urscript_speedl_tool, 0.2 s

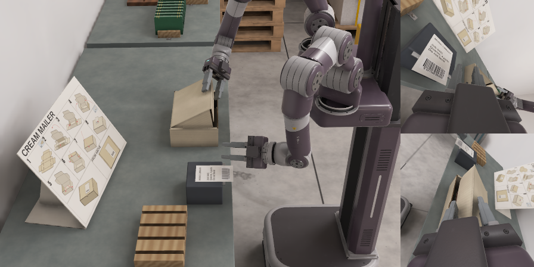R 11 968 1596, -23 46 -86, -72 -67 -17, 49. L 52 971 1256, -91 19 36, 9 -77 63, 26. Base. Camera 1103, -2 58 81, 100 3 0

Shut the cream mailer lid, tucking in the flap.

speedl(in_tool([-0.008, -0.045, 0.022, 0.03, 0.01, 0.18]), a=5) # right
rq_move(137) # right
speedl(in_tool([0.011, -0.140, -0.198, -0.62, -0.34, -1.45]), a=5) # left
rq_move(183) # left
set_base([0.000, 0.000, 0.00])
